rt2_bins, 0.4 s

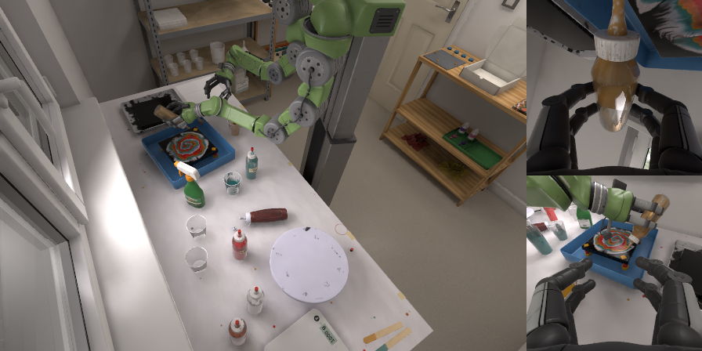R 401 -269 163, 48 77 -42, 85 -53 0, 60, tips 18 -38 147, 18 38 147, -18 38 147, -18 -38 147. L 612 -143 154, 88 -28 -38, 20 95 -24, 44, tips 19 30 146, 18 -30 146, -18 -31 146, -18 32 147. Base. Camera 381 953 1030, -13 -62 -77, -99 14 5

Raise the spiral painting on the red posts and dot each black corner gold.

0 128 128 128 128 128 128 133 128 128 128 128 128 128 128 128 128 128 128 128 185 161 128 128 128 128 197 128 128 128 128 128 128 128 128 128 128 128 128 128 128 128
